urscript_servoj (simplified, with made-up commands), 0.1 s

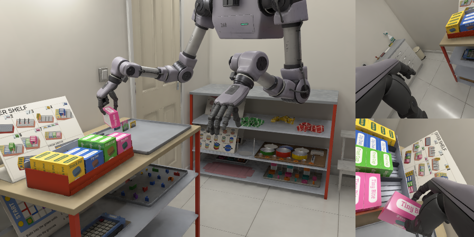R joints 4 24 98 13 -76 14, 471 -437 204, -18 -5 -98, 96 -21 -17, 24, tips 15 19 124, 23 72 125, 5 45 63, -12 43 56, -28 40 51. L joints -13 3 133 2 -82 2, 380 280 268, 0 0 -100, -100 0 0, 96, tips 15 12 123, 26 -105 124, 5 -106 125, -16 -106 122, -40 -102 103. Torso joints 737. Base. Camera 1080 1046 558, -54 -80 -25, -83 56 -1
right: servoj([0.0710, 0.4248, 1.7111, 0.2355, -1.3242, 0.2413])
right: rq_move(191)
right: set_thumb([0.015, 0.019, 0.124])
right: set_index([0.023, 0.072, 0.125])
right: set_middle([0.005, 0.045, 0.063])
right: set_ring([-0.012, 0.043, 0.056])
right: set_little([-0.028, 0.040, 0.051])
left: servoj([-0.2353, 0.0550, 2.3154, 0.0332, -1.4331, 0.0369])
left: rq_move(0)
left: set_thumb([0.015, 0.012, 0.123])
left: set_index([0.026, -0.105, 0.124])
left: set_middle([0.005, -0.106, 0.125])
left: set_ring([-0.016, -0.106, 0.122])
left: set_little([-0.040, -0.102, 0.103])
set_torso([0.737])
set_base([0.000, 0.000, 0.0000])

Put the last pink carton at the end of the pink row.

right: servoj([0.2139, 0.2795, 1.5727, -0.0254, -1.4263, 0.4644])
right: rq_move(231)
right: set_thumb([0.017, 0.034, 0.121])
right: set_index([0.022, 0.057, 0.122])
right: set_ring([-0.012, 0.042, 0.056])
right: set_little([-0.027, 0.040, 0.051])
left: servoj([-0.2346, 0.0580, 2.3150, 0.0373, -1.4337, 0.0397])
